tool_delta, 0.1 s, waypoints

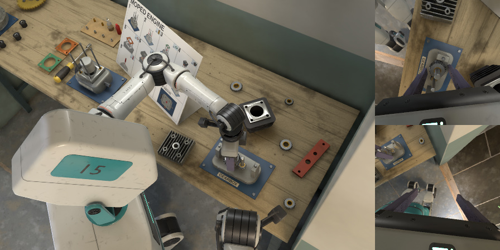R 20 911 171, 0 100 0, 35 0 -93, 128. L 22 1145 536, 0 100 0, 16 0 99, 68. Base. Camera 1202, -9 86 50, 99 11 0

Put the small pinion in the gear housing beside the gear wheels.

R500500500 L492511450500500498500 B500500500
